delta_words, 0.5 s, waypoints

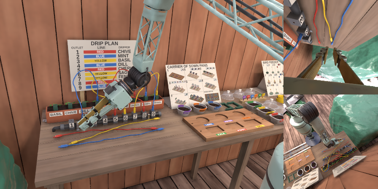R -236 501 818, -71 61 -35, 45 2 -89, 24. Base. Camera 602, 2 38 92, 100 -6 0

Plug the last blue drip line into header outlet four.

R left 7 down 34 near 21 tipnear 2 cw 6 tipleft 3 B500500500
